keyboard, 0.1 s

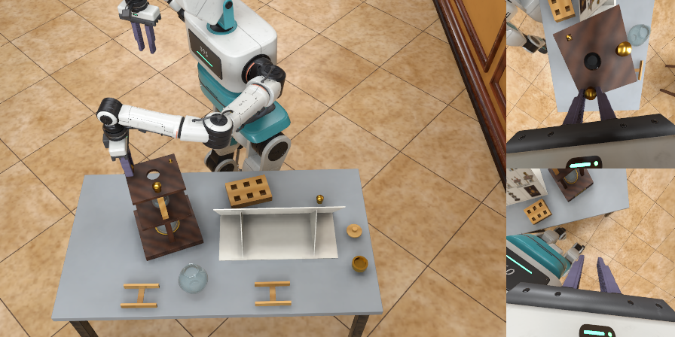R -388 1150 1434, 0 100 0, -94 0 35, 32. L -420 1296 1023, 0 100 0, 12 0 -99, 27. Base. Camera 1655, -2 79 62, 100 2 0

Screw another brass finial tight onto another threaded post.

L> z15
